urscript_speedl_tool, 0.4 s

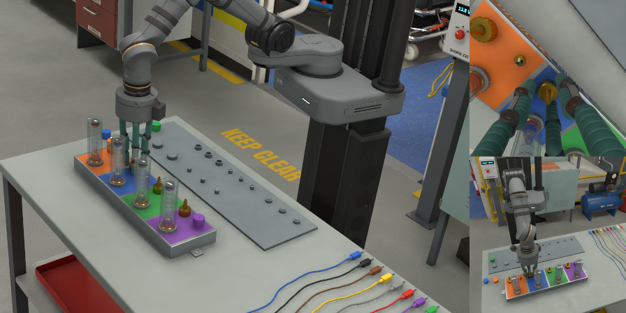R -163 931 1557, 0 100 1, 81 0 59, 33. Base. Camera 990, 5 50 87, 100 -9 0

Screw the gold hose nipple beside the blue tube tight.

speedl(in_tool([-0.001, 0.000, 0.000, 0.00, 0.00, -0.21]), a=5)
rq_move(216)
set_base([0.000, 0.000, 0.000])
